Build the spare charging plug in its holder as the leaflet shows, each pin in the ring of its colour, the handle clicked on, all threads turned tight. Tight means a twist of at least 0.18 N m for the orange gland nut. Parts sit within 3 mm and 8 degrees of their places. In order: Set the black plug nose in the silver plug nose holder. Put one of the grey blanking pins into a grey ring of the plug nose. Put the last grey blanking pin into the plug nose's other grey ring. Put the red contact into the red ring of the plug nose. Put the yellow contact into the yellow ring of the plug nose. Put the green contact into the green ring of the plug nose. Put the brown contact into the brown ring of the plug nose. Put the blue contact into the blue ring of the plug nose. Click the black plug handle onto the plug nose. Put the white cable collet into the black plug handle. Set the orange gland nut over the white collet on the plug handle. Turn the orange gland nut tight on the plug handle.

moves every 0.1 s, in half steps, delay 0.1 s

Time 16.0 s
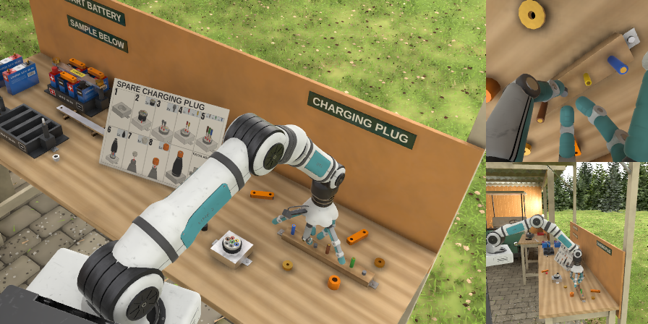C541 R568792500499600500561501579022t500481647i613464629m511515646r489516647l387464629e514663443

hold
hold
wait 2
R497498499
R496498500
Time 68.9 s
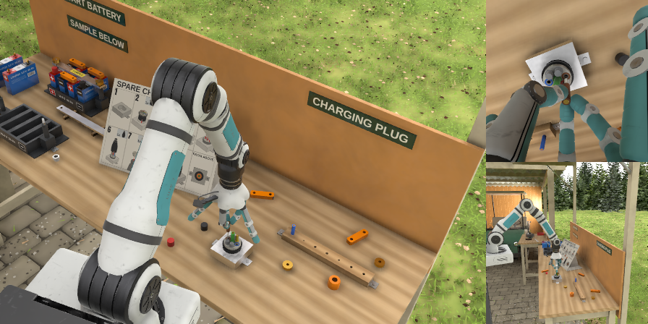C541 R505778498500600499537501593006t500489646i600467640m506508646r493509647l404468642e482634442

hold
hold
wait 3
R504498498
hold
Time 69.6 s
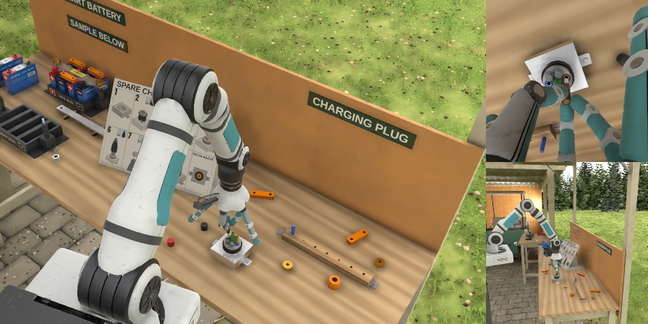C541 R505778498500600500537500593006t500489646i600467640m506508646r493509647l404468642e482634442

hold
hold
R498502496
R497508497
R499512498
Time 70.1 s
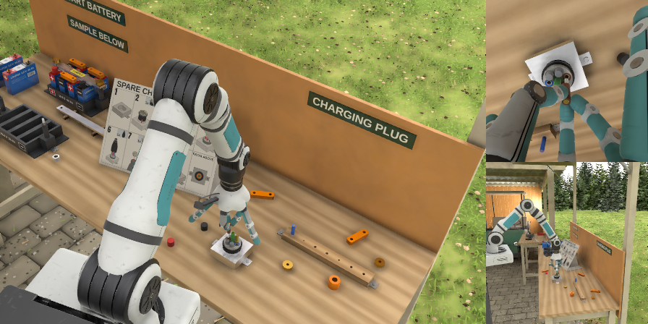C541 R505779498500600500537500593006t500489646i600467640m506508646r493509647l404468642e482634442

R501516497
R501520497
R501524497
R501518497
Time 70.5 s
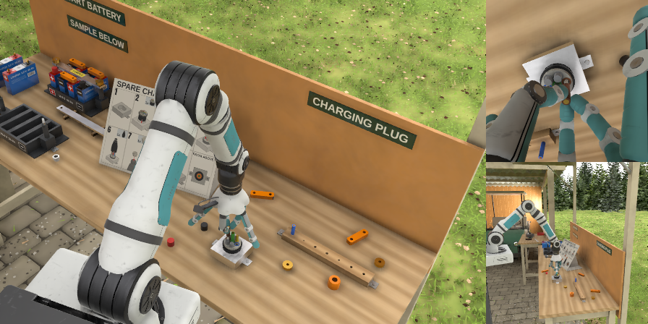C541 R505783498500600500537501593006t500489646i600467640m506508646r493509647l404468642e483636444

R501512497
hold
hold
hold
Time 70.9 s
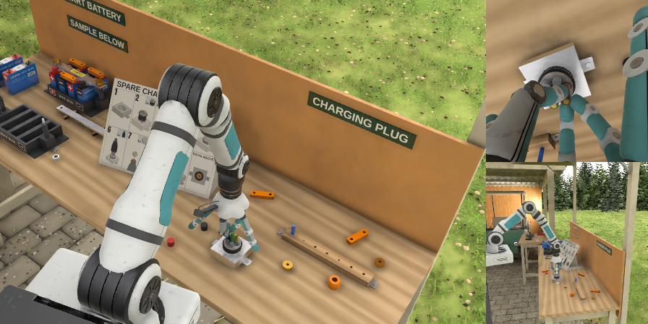C541 R505786498500600500537500593006t500489646i600467640m506508646r493509647l404468642e483638446

Rt500507497i499500500m497496497r503495497l497500498
Rt500502499i499500500m499498499r501498499l499500499
Rt500499500i501500500m500501500r500501500l499500500
Rl499499499
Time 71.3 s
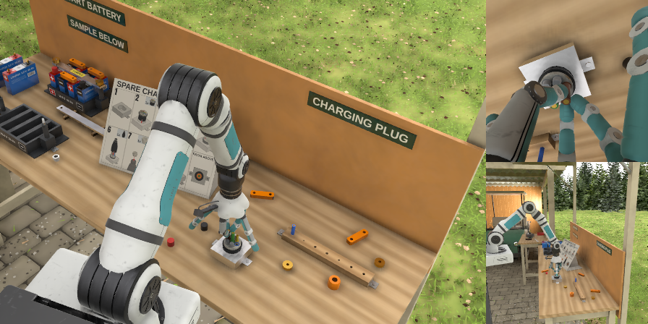C541 R505786498500600500537500593008t500488647i599468640m507509647r493510647l406469644e483638446

Rt500499500m500501500r500501500
Rm501501500r499501500
Rt500497500i501499499m502503500r498503500l497499498
Rt500497499m503504499
